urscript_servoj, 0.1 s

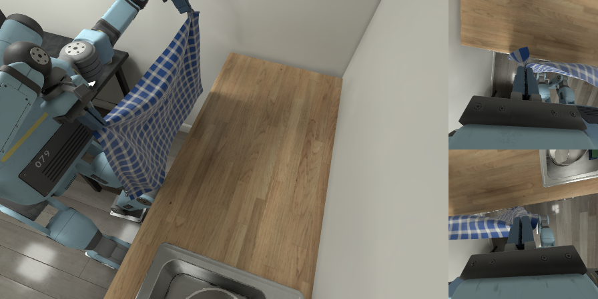R joints 130 18 -78 119 -73 98 -76, 347 -4 436, 49 0 -87, 0 -100 0, 3. L joints 90 94 -40 124 104 -107 33, 346 517 435, 49 0 -87, 1 -100 0, 2. Torso joints 299. Camera 749 -289 944, -16 52 -84, 95 32 2
servoj([2.2666, 0.3062, -1.3575, 2.0755, -1.2821, 1.7143, -1.3312]) # right
rq_move(248) # right
servoj([1.5794, 1.6458, -0.6910, 2.1585, 1.8189, -1.8672, 0.5708]) # left
rq_move(248) # left
set_torso([0.299])

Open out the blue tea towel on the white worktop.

servoj([2.2666, 0.3052, -1.3568, 2.0743, -1.2803, 1.7151, -1.3312]) # right
rq_move(243) # right
servoj([1.5791, 1.6443, -0.6910, 2.1562, 1.8193, -1.8691, 0.5711]) # left
rq_move(241) # left
